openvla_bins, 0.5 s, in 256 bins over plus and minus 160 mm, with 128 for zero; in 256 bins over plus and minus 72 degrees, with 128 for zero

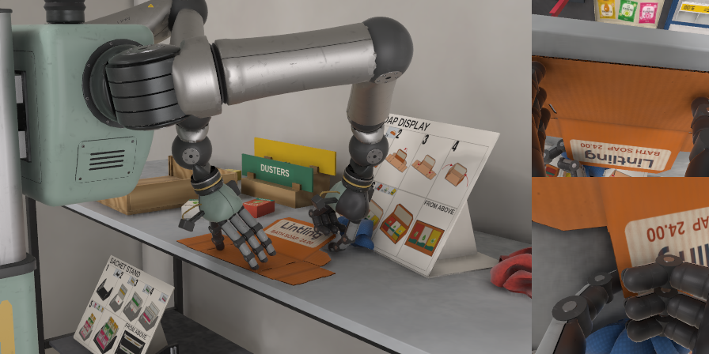R 141 140 1571, -25 85 47, -58 -52 63, 0, tips 0 1 145, 23 11 108, 0 11 108, -23 11 108. L -53 146 1522, 37 85 37, -61 -8 79, 126, tips 0 75 145, 23 -72 148, 0 -74 147, -23 -74 147. Base. Camera 453, 0 -98 -19

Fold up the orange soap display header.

111 93 113 121 129 123 0 128 128 128 128 128 128 128 128 128 128 128 128 128 128 128 128 128 128 235 128 129 127 128 125 128 128 128 128 128 128 128 128 128 128
